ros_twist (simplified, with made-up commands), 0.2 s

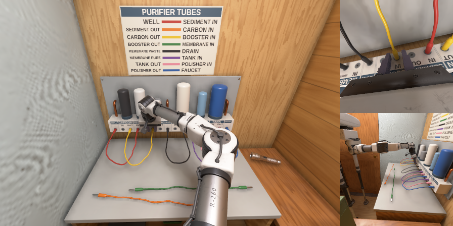R 935 101 152, 43 1 -90, -2 100 0, 30. Base. Head 0 28. Camera 261 0 619, 88 0 -47, 0 -100 0

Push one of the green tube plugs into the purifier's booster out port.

twist: {linear: {x: -0.065, y: 0.000, z: 0.065}, angular: {x: 0.00, y: 0.00, z: 0.00}}
gripper: {position: 0.030}
cmd_vel: {linear: {x: 0.000, y: 0.000}, angular: {z: 0.00}}
head: {pan: 0.00, tilt: 0.00}
